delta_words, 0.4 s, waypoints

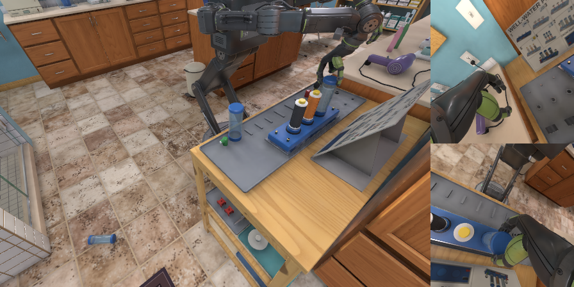R 440 401 741, 12 94 -32, -40 34 85, 54, tips 15 9 124, 24 78 125, 6 79 125, -11 42 56, -22 42 51. L 666 331 991, 2 100 -3, -62 4 79, 41, tips 15 -19 124, 23 -74 126, 6 -75 126, -10 -40 66, -22 -39 60. Base. Camera 1379, -2 70 71, 100 3 0

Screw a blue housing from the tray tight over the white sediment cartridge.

R right 5 up 1 away 2 cw 52 tipright 2 close 15t501519498i500495499m500493499r500500500l501500501 L right 0 close 1t500501500i500499500m500500500r500500500l500500499 B500500500
